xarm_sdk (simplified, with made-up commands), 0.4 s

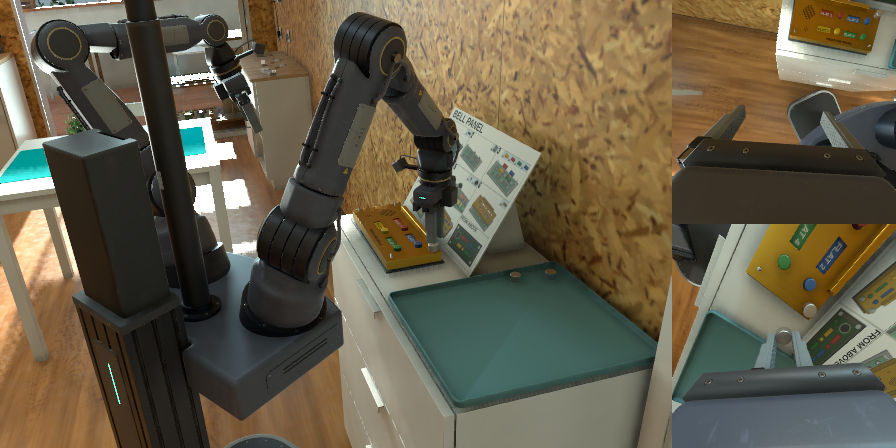R 425 -243 911, -1 -1 -100, 99 12 -1, 22. L 336 212 1123, 27 -15 -95, -50 -86 0, 110. Base. Camera -556 -875 1493, 66 62 -43, 66 -75 -7
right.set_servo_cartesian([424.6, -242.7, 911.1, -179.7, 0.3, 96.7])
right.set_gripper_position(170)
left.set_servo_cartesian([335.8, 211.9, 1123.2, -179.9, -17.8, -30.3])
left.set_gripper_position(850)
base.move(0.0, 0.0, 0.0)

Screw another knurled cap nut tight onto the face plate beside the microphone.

right.set_servo_cartesian([449.5, -148.1, 911.3, -179.6, 0.3, 132.6])
right.set_gripper_position(0)
left.set_servo_cartesian([335.9, 212.0, 1123.2, -179.9, -17.9, -30.3])
base.move(0.0, 0.1, 0.0)
